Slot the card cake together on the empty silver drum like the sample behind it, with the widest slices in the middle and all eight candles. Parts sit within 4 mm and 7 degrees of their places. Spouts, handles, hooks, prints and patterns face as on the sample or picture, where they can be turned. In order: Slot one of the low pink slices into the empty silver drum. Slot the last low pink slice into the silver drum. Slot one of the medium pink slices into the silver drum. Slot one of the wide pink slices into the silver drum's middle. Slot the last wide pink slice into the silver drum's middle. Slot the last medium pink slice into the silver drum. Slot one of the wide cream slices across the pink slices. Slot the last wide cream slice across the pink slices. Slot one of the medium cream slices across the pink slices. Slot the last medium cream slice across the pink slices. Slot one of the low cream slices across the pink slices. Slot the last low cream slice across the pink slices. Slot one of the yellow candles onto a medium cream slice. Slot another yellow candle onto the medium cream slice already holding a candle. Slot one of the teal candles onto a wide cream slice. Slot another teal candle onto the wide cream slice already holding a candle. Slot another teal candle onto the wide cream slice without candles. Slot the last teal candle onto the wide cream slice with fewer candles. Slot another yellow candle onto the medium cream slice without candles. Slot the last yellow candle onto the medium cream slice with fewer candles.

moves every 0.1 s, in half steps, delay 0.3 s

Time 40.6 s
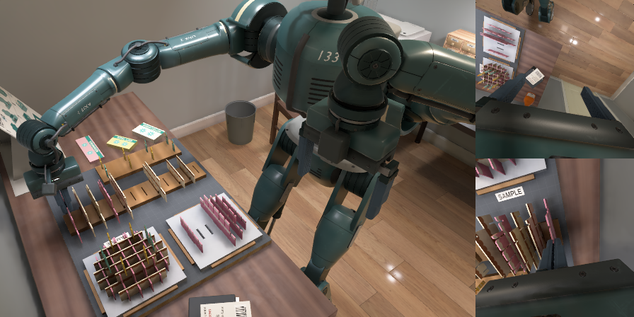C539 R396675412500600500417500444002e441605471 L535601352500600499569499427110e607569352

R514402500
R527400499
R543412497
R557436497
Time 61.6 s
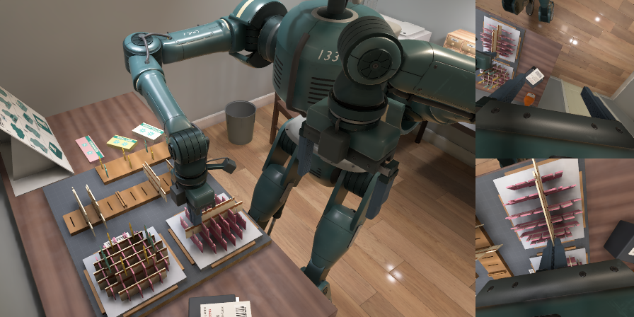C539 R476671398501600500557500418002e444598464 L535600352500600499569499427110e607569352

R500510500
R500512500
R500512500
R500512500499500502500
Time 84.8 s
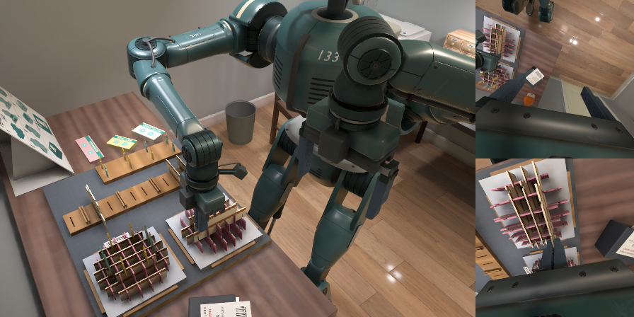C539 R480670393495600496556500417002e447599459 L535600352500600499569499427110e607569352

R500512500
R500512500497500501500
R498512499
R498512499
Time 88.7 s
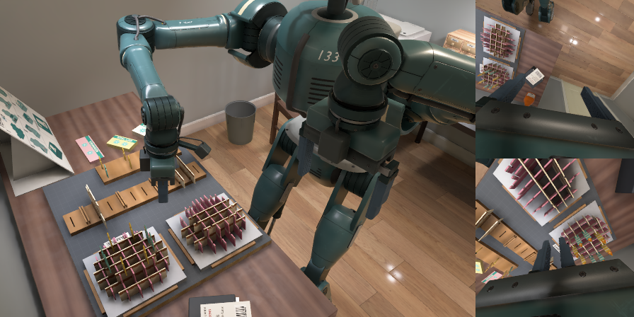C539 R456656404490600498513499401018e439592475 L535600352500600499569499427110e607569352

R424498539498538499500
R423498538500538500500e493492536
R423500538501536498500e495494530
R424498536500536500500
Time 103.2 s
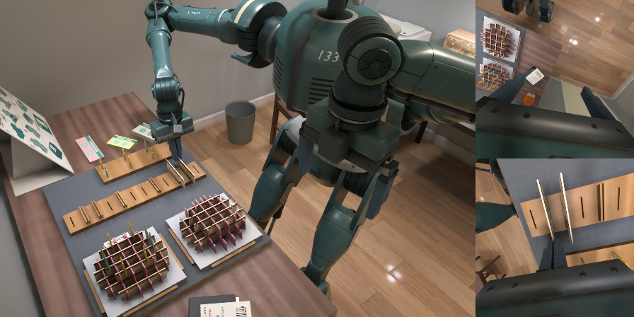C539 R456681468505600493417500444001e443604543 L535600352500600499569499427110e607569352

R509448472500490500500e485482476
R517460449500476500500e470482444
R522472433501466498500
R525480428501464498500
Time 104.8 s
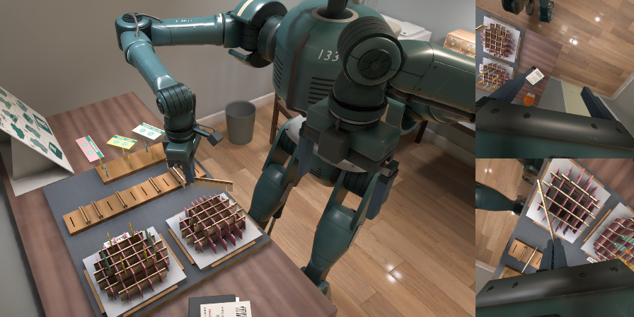C539 R473659419508600499486501401001e435595489 L535601352500600499569499427110e607569352

R525482425500464500500
R524482427500464500500
R521496435500466500500
R517516449497470501500
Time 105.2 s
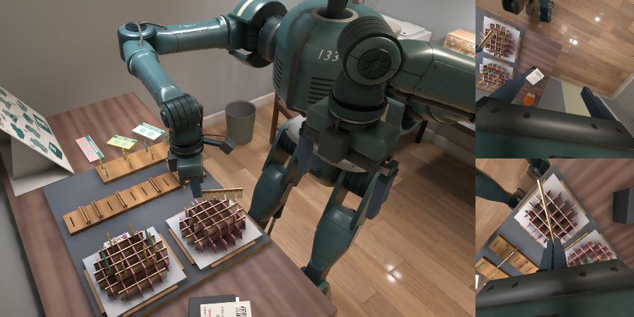C539 R479655403509600502513501401001e440595472 L535600352500600499569499427110e607569352

R512542463497470501500
R508564477500466500500
R503568488500468500500
R501556496498476499500
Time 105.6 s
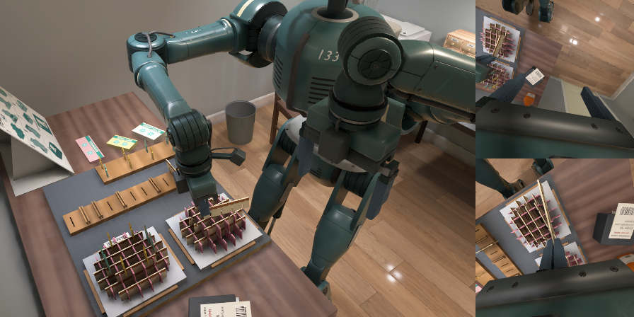C539 R483656390508600503537500407001e448596459 L535601352500600499569499427110e607569352

R500538500500486500500
hold
hold
hold
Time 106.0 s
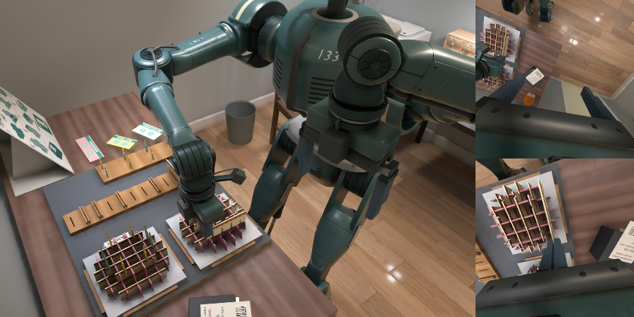C539 R484669388508600505555500417001e451603455 L535600352500600499569499427110e607569352

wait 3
R500504500498498499500
R500508500
R500510500
R501510498
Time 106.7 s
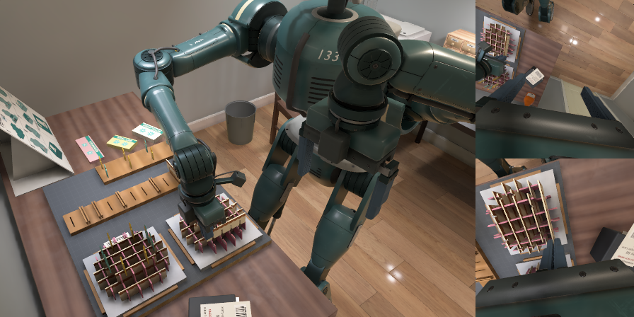C539 R484670388507600505556500417001e452604454 L535600352500600499569499427110e607569352

R501512498
R500512500
R500512500
R498510499
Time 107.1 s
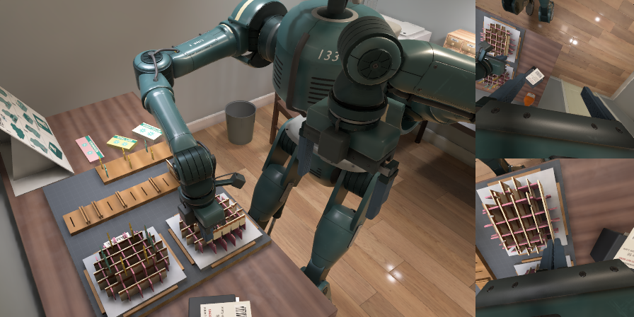C539 R484672388508600505557500418001e452605454 L535600352500600499569499427110e607569352

R500510500
R500512500
R500512500
R500512500
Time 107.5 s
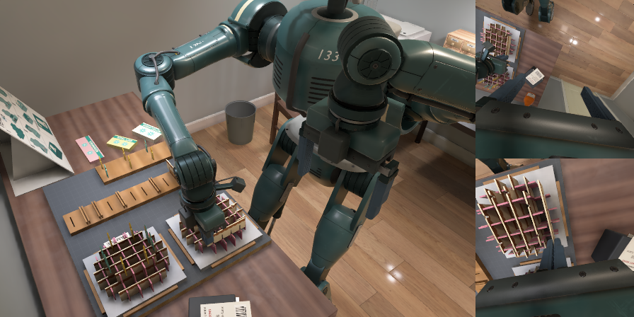C539 R484675388507600505557500418001e452606454 L535600352500600499569499427110e607569352

R500512500
R500512500499500502500
R500512500
R500512500499500502500
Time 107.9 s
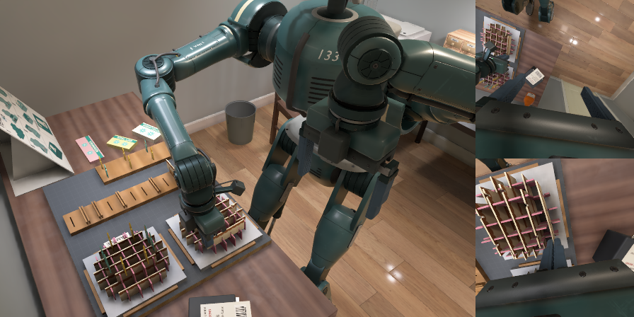C539 R484677388508600505557500418001e452607454 L535600352500600499569499427110e607569352

R500512500499500502500
R500512500499500502500
R500512500
R500512500499500502500
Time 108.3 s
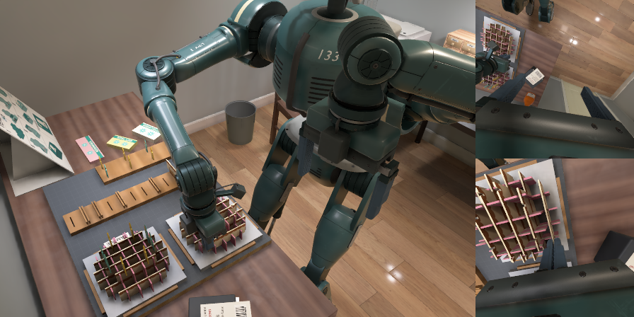C539 R484679388507600504557500418001e453609454 L535600352500600499569499427110e607569352

hold
R500506500
hold
hold
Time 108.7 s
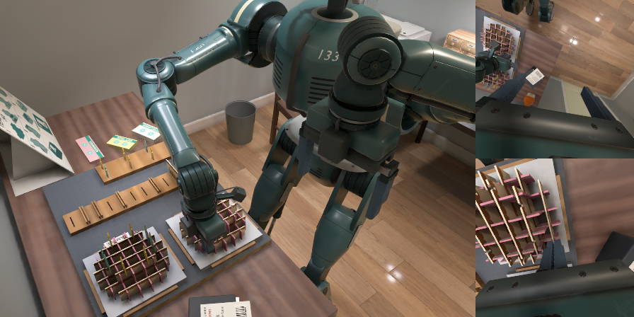C539 R484682388506600504557500418001e453610454 L535600352500600499569499427110e607569352

R500500500500500500500
hold
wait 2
R500500500500500500511
hold
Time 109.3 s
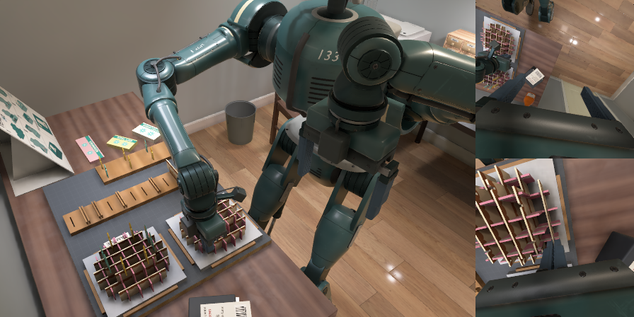C539 R484682388506600504557500418001e453609454 L535601352500600499569499427110e607569352

hold
hold
R500494500
R498480499
R498458499
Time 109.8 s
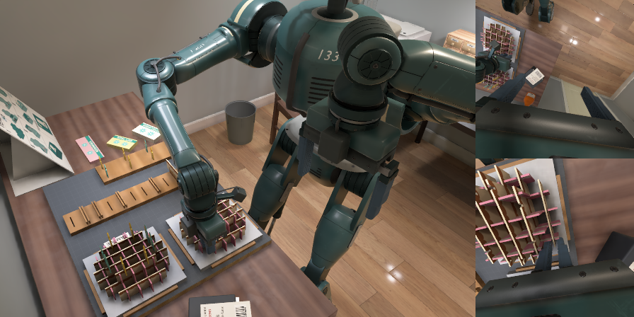C539 R484682388506600504557500418012e453609454 L535600352500600499569499427110e607569352

R500436500
R498426506500502500500
R491430521500510500500
R483446537500520500500
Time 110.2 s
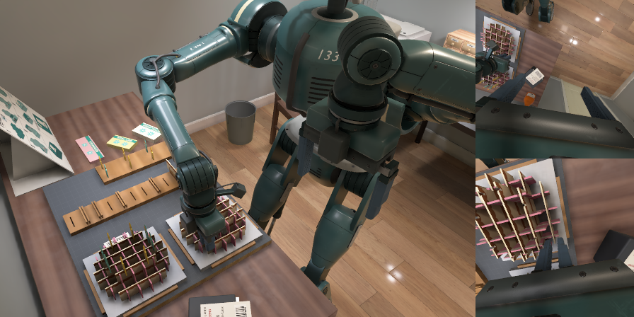C539 R484677388506600504557500418012e452607454 L535600352500600499569499427110e607569352

R475464553500530500500
R471478562500536500500
R471490567501538498500
R470496569501538498500
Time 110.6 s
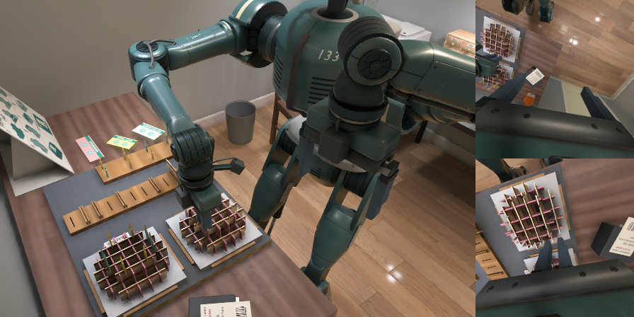C539 R482663392506600503550499414012e448600459 L535601352500600499569499427110e607569352

R470500569500538500500
R471502567500538500500
R471504567501538498500
R470504569501538498500
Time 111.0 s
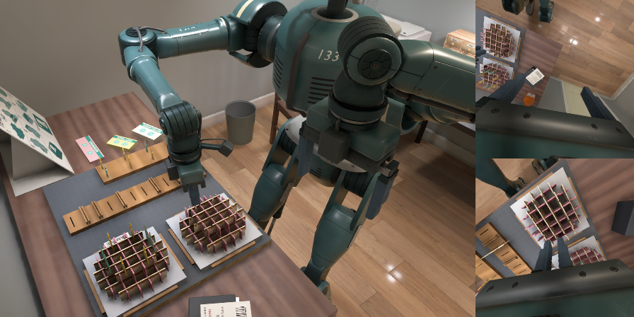C539 R475659406507600501525499403012e439598474 L535601352500600499569500427110e607569352

R470504569502538501500e487496575
R470504569502538501500e491496576
R471502567501538498500e495496580
R470504569501538498500
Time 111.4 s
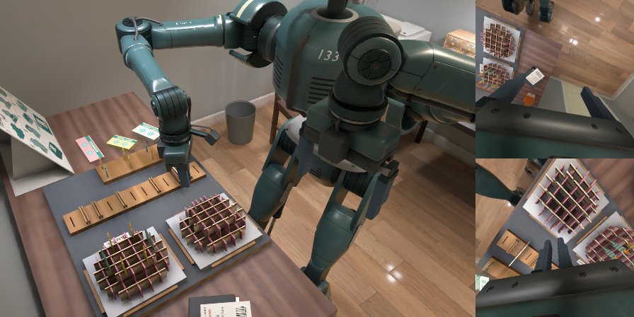C539 R469660421508600498496499400012e434598491 L535601352500600499569500427110e607569352

R470504569500538500500
R471504567500538500500
R469506566501538498500
R469510566501538498500
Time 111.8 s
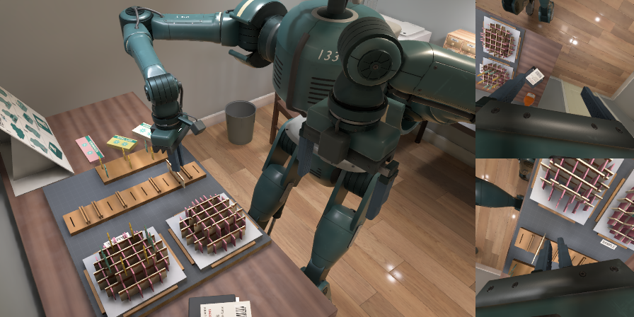C539 R462661436508600497467500406012e433597508 L535601352500600499569499427110e607569352

R472520565500538500500
R472530561500538500500
R476542551500538500500
R481554540501534498500
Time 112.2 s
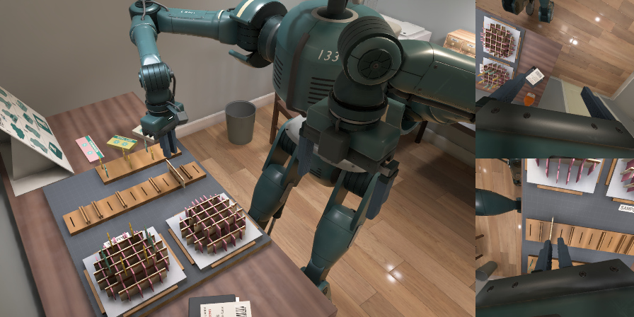C539 R455662450507600495441500419012e436598527 L535600352500600499569499427110e607569352

R489560524501524498500
R492556512502514501500
R498546503
R500532500500502500500e495500492
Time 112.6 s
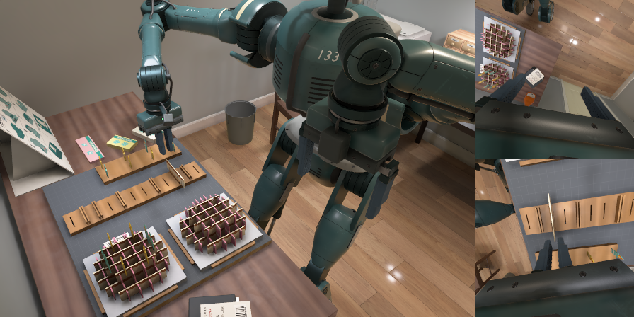C539 R450671462506600493421500438012e441601539 L535600352500600499569499427110e607569352

R500516500e498498496
Re498496499
hold
hold
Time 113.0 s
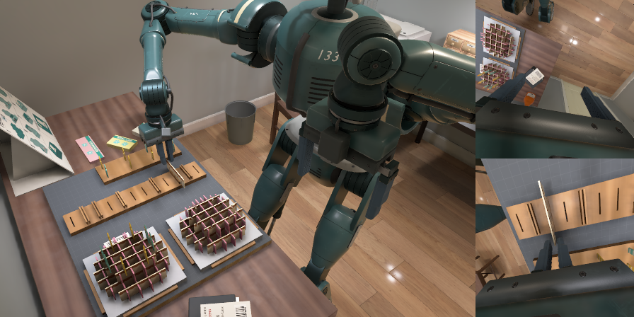C539 R450681463506600493417501444012e441603539 L535600352500600499569499427110e607569352

hold
R500500500499500502488
hold
hold
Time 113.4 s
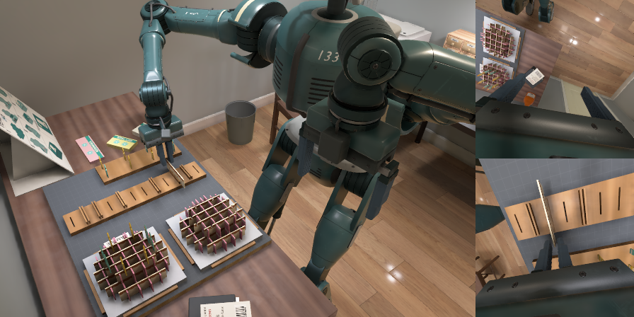C539 R450681463505600493417501444012e441603538 L535601352500600499569499427110e607569352

hold
R500494500
R500480500
R501462498
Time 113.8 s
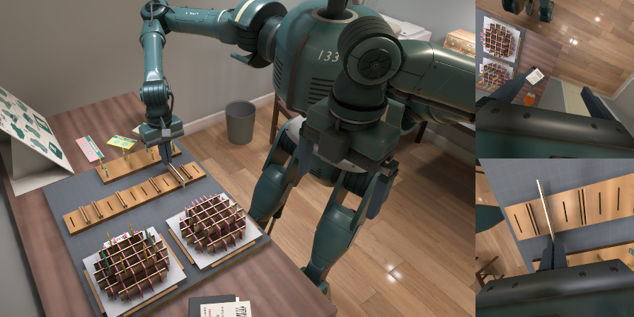C539 R450681463505600493417500444002e441603539 L535600352500600499569499427110e607569352

R504450491500496500500
R506448483501488498500
R509460472501476498500
R511474464500466500500
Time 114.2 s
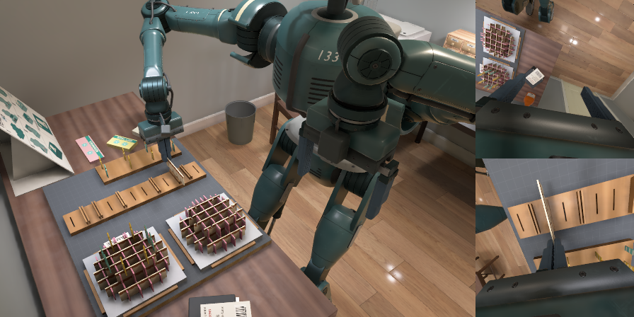C539 R450677463505600493417500444001e441602540 L535600352500600499569499427110e607569352

R515484459500462500500
R516488458500462500500
R516492458500460500500
R513496458500462500500
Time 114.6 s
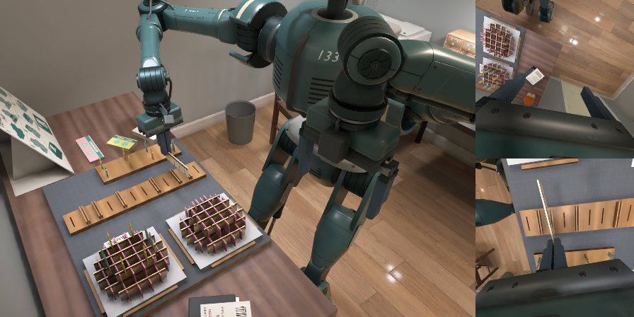C539 R452668458506600494428500431001e439600535 L535600352500600499569499427110e607569352

R514498457500462500500
R514498457500462500500
R514500457500462500500
R514502457500460500500
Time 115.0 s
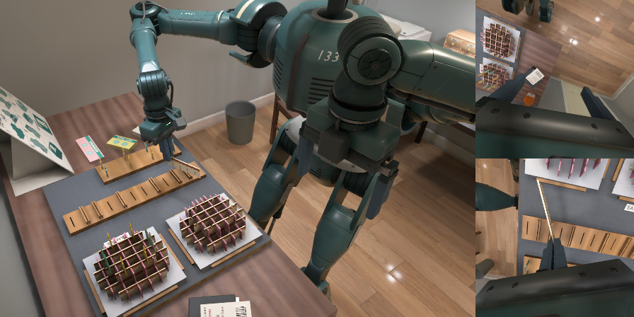C539 R455666448508600496451500413001e435600524 L535600352500600499569499427110e607569352

R514502457500462500500
R514502457500462500500
R516502458500462500500e499494447
R516502458500462500500
